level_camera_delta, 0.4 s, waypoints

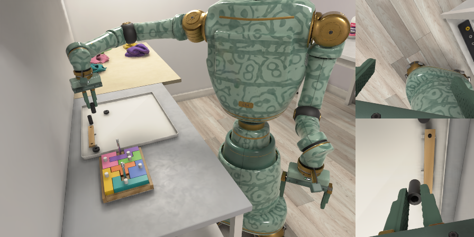R -389 452 930, -1 100 0, -86 0 -51, 18. L 356 663 573, 0 100 0, -89 0 45, 110. Base. Camera 1373, -4 51 86, 100 7 0

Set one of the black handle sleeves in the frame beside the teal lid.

R575490363500500500482 L500500500500500500500 B500500500
